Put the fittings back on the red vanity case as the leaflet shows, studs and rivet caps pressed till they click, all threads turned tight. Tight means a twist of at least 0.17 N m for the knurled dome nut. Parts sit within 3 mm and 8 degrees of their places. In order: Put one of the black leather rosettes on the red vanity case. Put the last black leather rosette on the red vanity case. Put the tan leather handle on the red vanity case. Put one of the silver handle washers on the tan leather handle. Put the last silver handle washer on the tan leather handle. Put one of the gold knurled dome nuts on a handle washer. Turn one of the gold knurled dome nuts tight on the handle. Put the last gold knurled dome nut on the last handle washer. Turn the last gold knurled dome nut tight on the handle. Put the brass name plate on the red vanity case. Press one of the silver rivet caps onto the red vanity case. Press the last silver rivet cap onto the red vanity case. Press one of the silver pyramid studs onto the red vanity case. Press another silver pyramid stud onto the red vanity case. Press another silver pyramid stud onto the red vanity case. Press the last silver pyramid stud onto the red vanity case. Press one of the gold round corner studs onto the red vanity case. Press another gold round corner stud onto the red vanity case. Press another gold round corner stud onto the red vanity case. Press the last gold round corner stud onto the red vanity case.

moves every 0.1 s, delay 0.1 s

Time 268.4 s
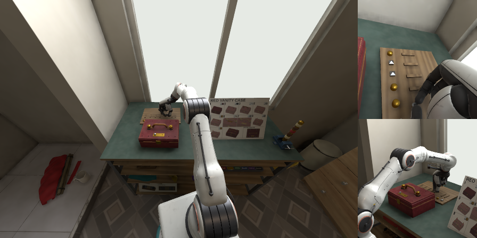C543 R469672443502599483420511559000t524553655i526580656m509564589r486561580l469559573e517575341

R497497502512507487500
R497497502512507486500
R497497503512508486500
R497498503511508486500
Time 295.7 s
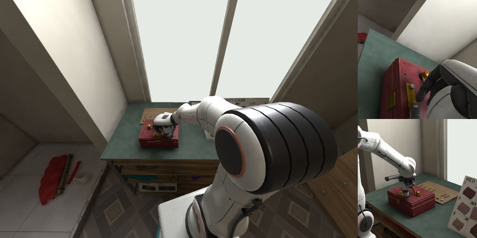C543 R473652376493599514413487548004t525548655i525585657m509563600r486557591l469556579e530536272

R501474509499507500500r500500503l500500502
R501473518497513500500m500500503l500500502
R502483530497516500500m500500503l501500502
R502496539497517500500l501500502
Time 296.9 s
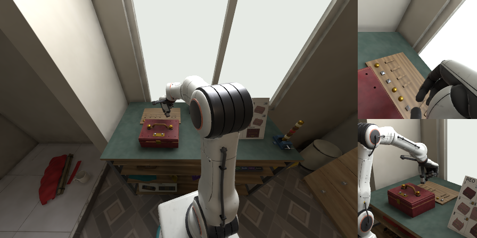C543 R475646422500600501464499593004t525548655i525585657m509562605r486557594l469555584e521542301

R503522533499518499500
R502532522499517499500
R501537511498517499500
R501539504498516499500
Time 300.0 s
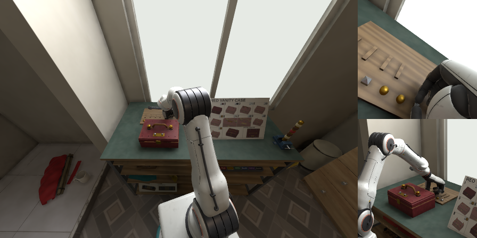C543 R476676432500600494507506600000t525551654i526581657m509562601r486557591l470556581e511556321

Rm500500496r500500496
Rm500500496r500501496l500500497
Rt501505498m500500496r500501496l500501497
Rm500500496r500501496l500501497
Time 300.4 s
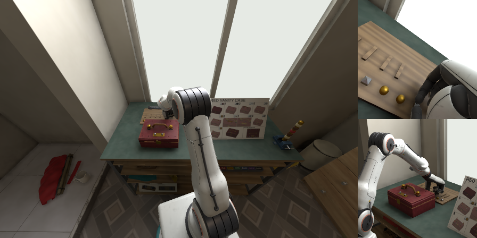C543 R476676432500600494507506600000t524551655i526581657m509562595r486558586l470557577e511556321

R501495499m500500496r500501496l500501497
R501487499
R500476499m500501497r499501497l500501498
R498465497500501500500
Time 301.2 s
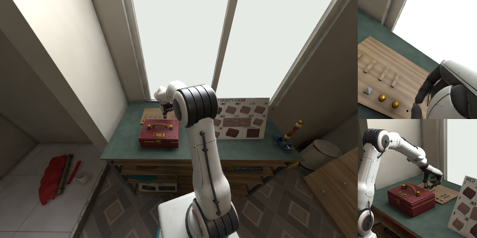C543 R470657427500600495508505600000t524551655i526581657m509564589r486560580l469559572e512548310

R467486469500501500500
R469489470
R473490474499501501500
R478492478
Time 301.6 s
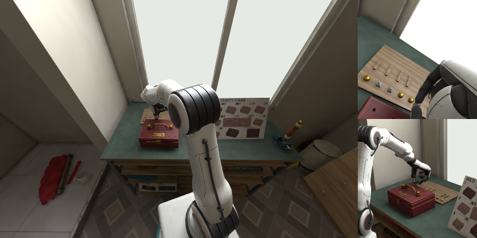C543 R457651414499600496510504599000t524551655i526581657m509564589r486561579l469560572e510545302

R485498485
R492505492
R498507497
R501504499
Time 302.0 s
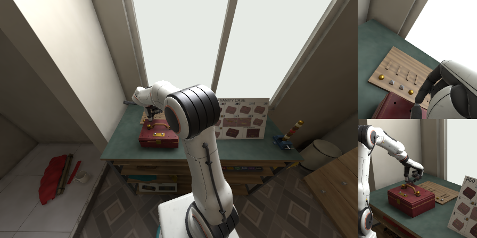C543 R451651409499600495510505599000t524551655i526581657m509564589r486561579l469560572e508545301

R501500499
hold
hold
R501499498
R501499497500498501500
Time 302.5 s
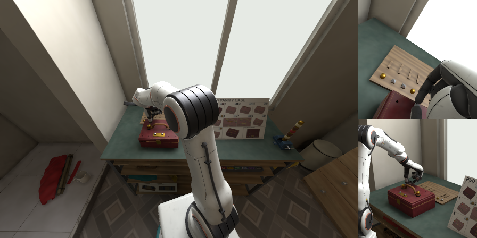C543 R451652409499600495510505599000t524551655i526581657m509564589r486561579l469560572e508545301

R501499497
hold
R501500499
R501502499
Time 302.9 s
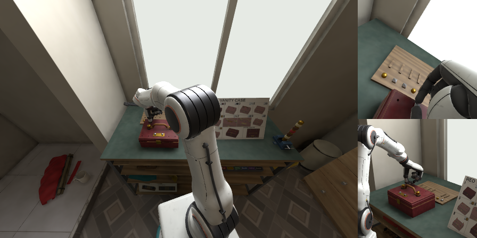C543 R451652408498600495508505599000t524551655i526581657m509564589r486561579l469560572e509545300

R501503499
R501503499
R501503499
R501504499
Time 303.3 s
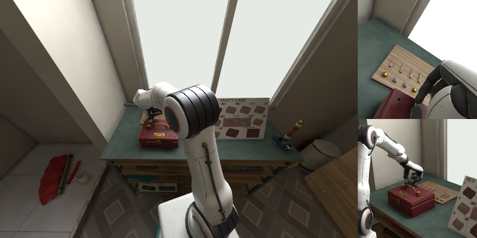C543 R451654408498600495508505599000t524552655i526581657m509564589r486561579l469560572e508545301

R501503499
R501499499
hold
hold
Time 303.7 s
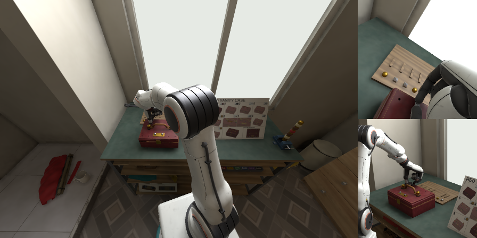C543 R451654408498600495508505599000t524552655i526581657m509564589r486561579l469560572e508545301

hold
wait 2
R501501499
R501504499t500508497i501492496m500499502r500500501l501499501
R501506499t501512495i502489494
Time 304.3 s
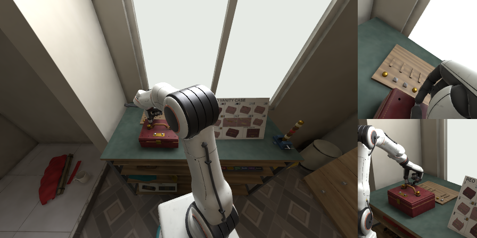C543 R451654408498600495508505600000t524551654i526581657m509564589r486561580l469559572e508545301

R501507499i502488494m500500501
R501508499r499501499
Rm500501499l500501500
R501508499
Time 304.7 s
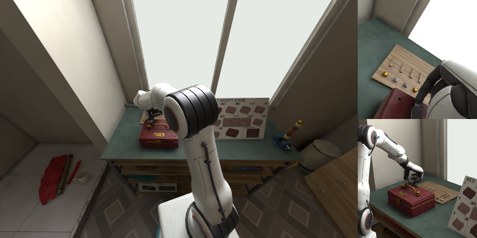C543 R451655409498600495508505600000t524551654i526581656m509564590r485561580l469559573e508545302

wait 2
R501503498t501506498i501494498
R501499498t500500501i500499500
R501499498t500499500i500501500
Rt500497500i500502500
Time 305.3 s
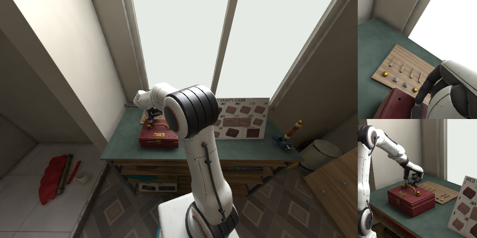C543 R451654408498600495508505600000t524551655i526581657m509564589r485561580l468560572e508545301

R501499499i500503500
Rt500497500i500503500
Ri499503500m500499504r500499502l500499502
Rm500499508r500497508l501497507
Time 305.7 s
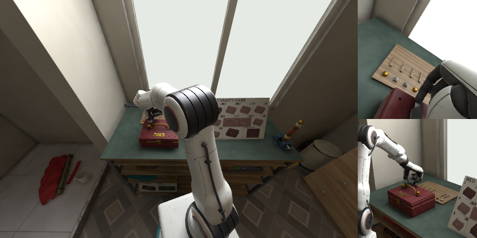C543 R451655408498600495508505599005t524548655i526584656m509564589r485561580l468560573e508545301

Rm500499508r500498505l501498505
R502498499m500500508r501496506l501498507
R505493501m500500503r501497505l501499506
R510490504m499500503l501498504
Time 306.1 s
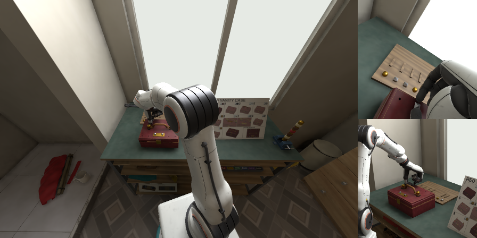C543 R451654408498600495508506599006t524547655i525586657m509563600r486557588l469556580e509545301

R522494511500499500500m499500503r500500503l501500502
R535501517r500501502l501500501
R543505521m500500503
R545505522500499500500i500499500m500500503r499501502l500500501
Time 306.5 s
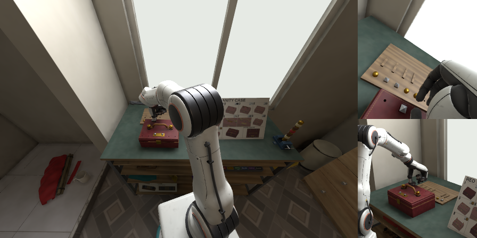C543 R462653414498600494507506600006t524547655i525587657m509562602r486556592l470556584e513545303

R545505522
R545505523501500499500m500500502
R546506523501500499500
R543508521500499499500
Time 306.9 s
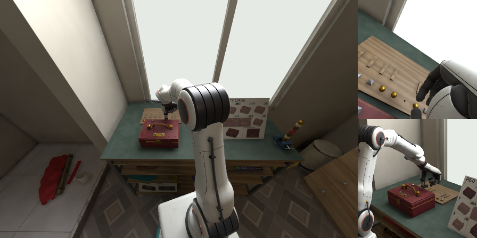C543 R481656425499600494506506600005t524547655i525586657m509562605r486557593l470556585e517546308

R537516518
R528525513501500499500
R514528506501500499500
R505527501
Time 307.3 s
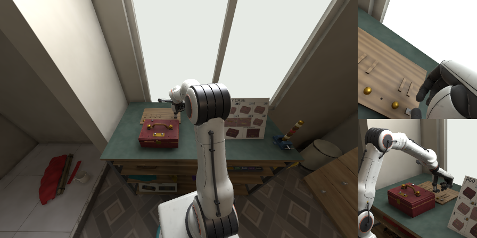C543 R495664432500600493505507600005t524547655i525586657m509562605r486557593l470556585e520550315

R500521499
R500513499
R500506499
hold
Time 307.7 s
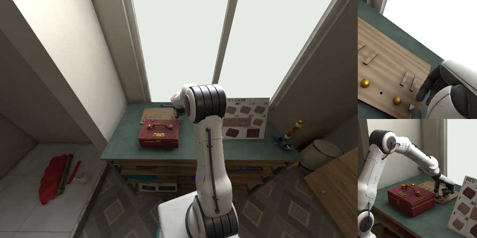C543 R496673433500600493505507600005t524547655i525586657m509562605r486557593l470556585e519552318

hold
hold
R500501500
R499502500
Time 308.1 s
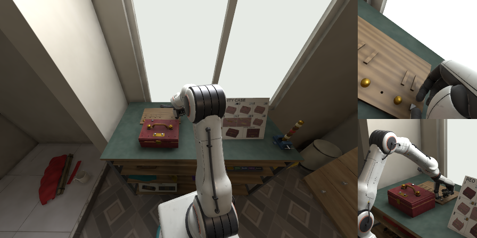C543 R496673433500600494505506600005t524547655i525586657m509562605r486557593l470556585e519552318

R499504500
R500505499
R501506499
R501505499
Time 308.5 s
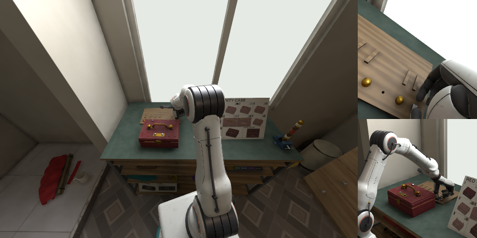C543 R495675433501600494505506600005t524547655i525586657m509562605r486557593l470556585e519553319

hold
hold
hold
Rt501505500i501495500
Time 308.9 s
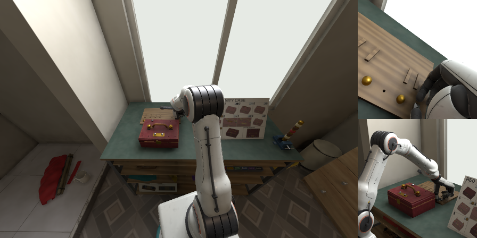C543 R495676433500600494505506600005t524547655i525586657m509562605r486557593l470556585e519553320

hold
Ri501494500
Rt500503500i500494500
Rt500498500i500498500
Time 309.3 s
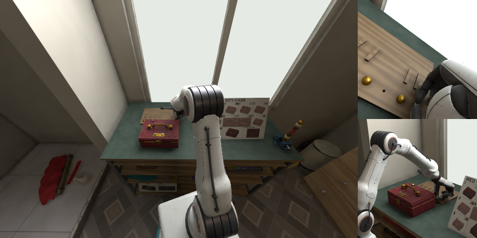C543 R495676433500600494505506600000t525552655i526581658m509562605r486557593l470556585e519553320

Rt500500499i500498498m500500499r500500499l501500499
Rt501503497i501496496m500500496r500500496l501500496
Rm500500495
Rt500505498i500496498m500500495r500500496l501501496
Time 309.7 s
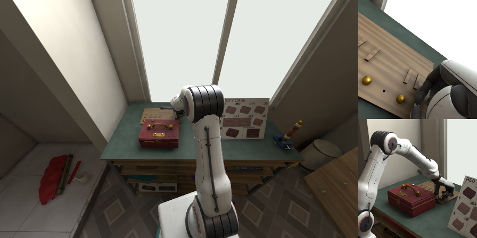C543 R495676433501600494505506600000t525550654i526580656m509562602r486557590l470556582e519553320

Rm500500496r500501496l501501496
Rm500500496r500501496
Rm500500496r500501496l500501497
Ri501495498m500500496r500501496l500501497
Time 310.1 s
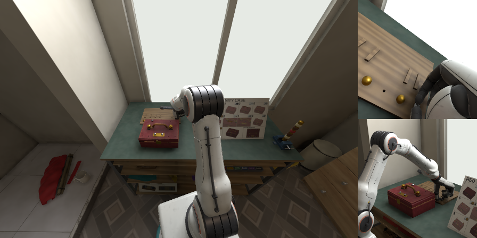C543 R495676433501600494505506600000t524551655i526580657m509562596r486557585l470557577e519553320

Rm500500496r500501496l500501497
Rm500500496r500501496l500501497
R500494499m500501496r500501497l500501497
R500486499
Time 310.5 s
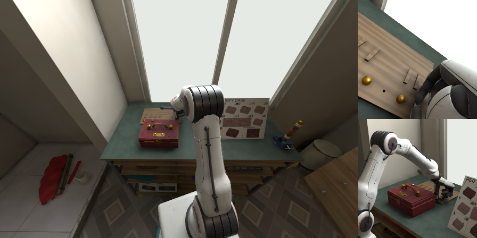C543 R495675433500600494505506600000t524551655i526580657m509563591r486558581l469559573e519553319

R500474498m500502498r499502499
R499462495499501501500
R494458487498502501500
R487460474498502500500
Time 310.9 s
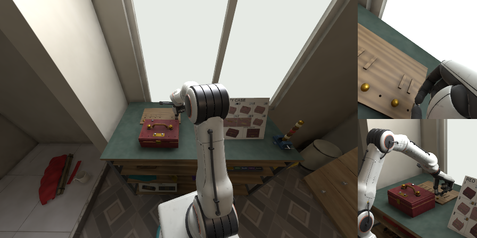C543 R494661430499600493507507600000t524551655i526580657m509564589r486560580l469559572e520548312

R483470464498502500500
R481477460498502500500
R483484463497501500500
R485488468497501500500
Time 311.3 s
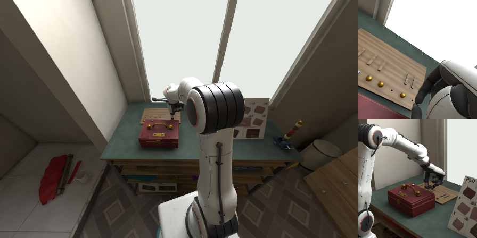C543 R487651415499600492509508599000t524551655i526580657m509564589r486560580l469559572e521541298

R490496478
R495504488
R499508495
hold
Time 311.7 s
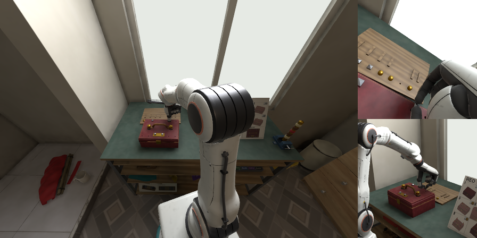C543 R484651409499600490510510599000t524551655i526580657m509564589r486560580l469559572e521540294

R501501499499500501500
hold
R501499499
hold
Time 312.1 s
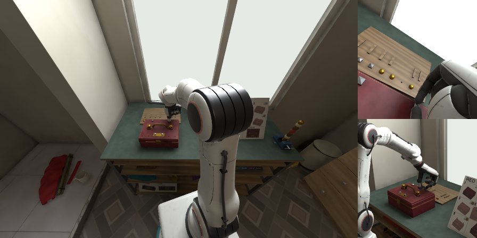C543 R484652408499599489510511599000t524551655i526580657m509564589r486560580l469559572e521540295

R501499499501501500500
R501501499
R501503499
R501504499501500501500
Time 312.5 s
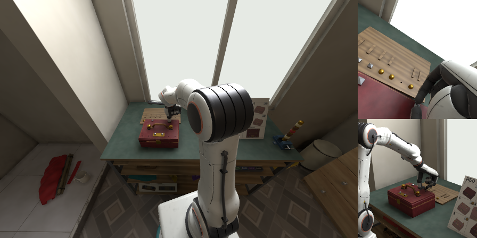C543 R484652408499600490511510599000t524551655i526580657m509564589r486560580l469559572e520540295

R501504499
R501504499
R500505499
R500504499
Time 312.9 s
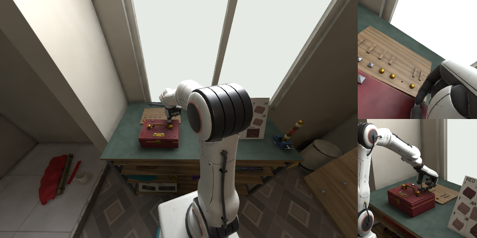C543 R484654409498600491511509599000t524550655i526580657m509564589r486560580l469559572e520540295

R501499499
hold
hold
hold
hold
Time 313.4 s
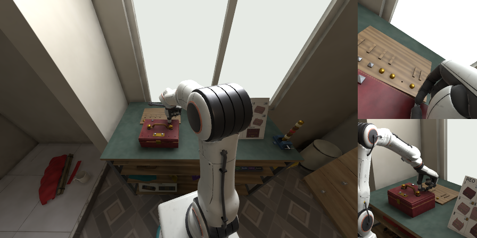C543 R484654408498600491511509599000t524550655i526580657m509564589r486560580l469559572e520540295

hold
R500501499
R500504499t502509496i501493497m500499501l501500501
R501505499t502513494i502490495
R501507499r500501500
R501508499i502489495l500500499
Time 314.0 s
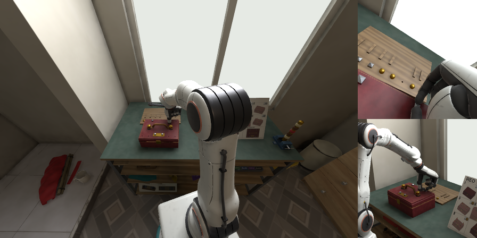C543 R484655409498600492511509599000t524550654i526580656m509564590r485560580l469559573e520541296

R501508499m500500499r500501499
hold
hold
R501503499t501507497i501495498
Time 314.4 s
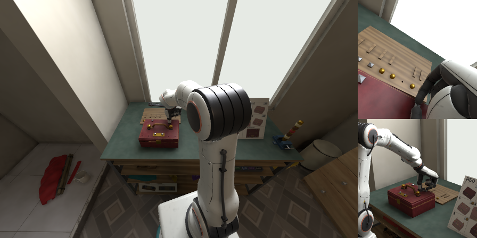C543 R484655409497600492511509599000t524550654i526579656m509563589r486561579l468559572e520541296

R501499499t500501500i500500501m500500501
R501498499t500499500i500501500
Rt500498500i500502500
Rt500497500i500503500
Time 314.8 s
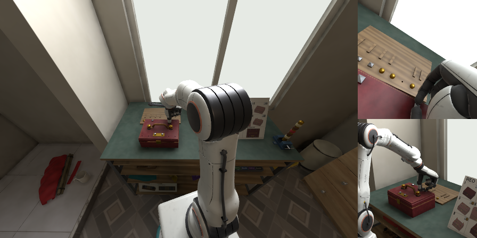C543 R484654408498600491511509599001t524550654i526580657m509563590r486561579l468559572e520540295

R500499499t500497500i499505500m500499506r500498505l501498505
Rt500499500m500499508
Ri499503500m500500509r500496506l501497508
Rm500499508r500498507l500499505
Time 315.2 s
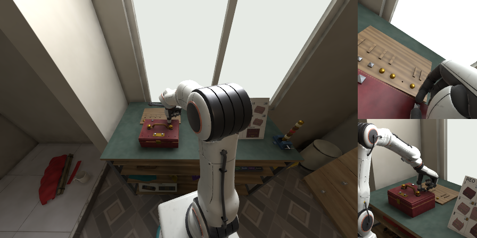C543 R484654408498600491511509599005t524547655i525585657m509562597r486559584l469557577e520540295

R501498499m500499507r500499506l500500504
R501490499r500500506l501500502
R498481501t500501500m499501503r500500504l501499504
R487473506500500499500t501503499i501497499m499501500r500500502l501499502
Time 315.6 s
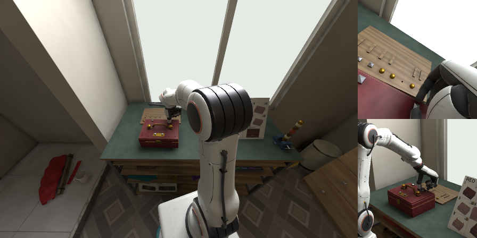C543 R484652408498600491511509599005t524547655i525586657m509561604r486557592l469556582e521540294

R475470512500499498500t500502500i500498500m500500501r500500501l501500502
R466469516500499497500t500502499i500497499m500500499l501500500
R463469517499499497500t500500501i500499500m500500501l500500501
R461468518500499497500t500502499i500497499m500500499r500500499l500500499
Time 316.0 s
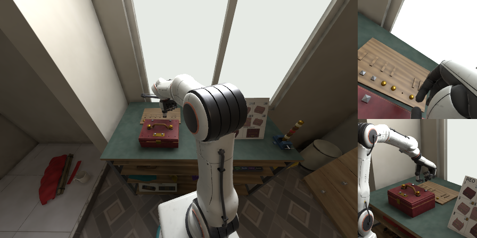C543 R472639414501600491511509599002t524550654i525584656m509562604r486557594l470556584e516542299

R463470518500499498500t500500501i500500501m500500501r500501500l500500501
R463469518500498498500
R463469517500498498500i500501500r500500501
R463469517501499498500
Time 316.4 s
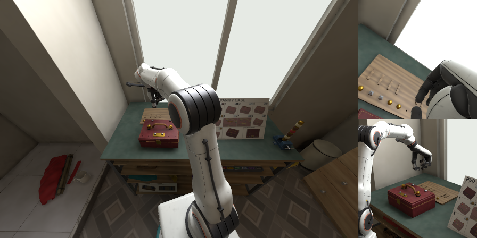C543 R455625422505599491509509599001t524550655i526584657m509561605r486558594l470555585e506549308

R463473518501499498500
R465488517500499498500
R467507516500499498500
R480530510500498498500
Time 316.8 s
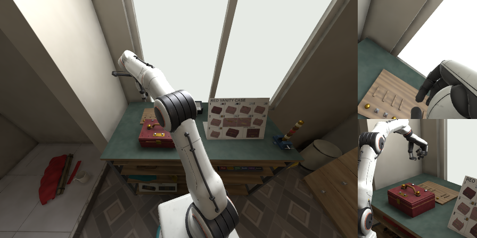C543 R439617429509599491509508599002t524550655i526584656m509561605r486557594l470555585e494561319

R494545504501498498500
R501551500501499499500
R501551499501499499500
R501553499500499498500
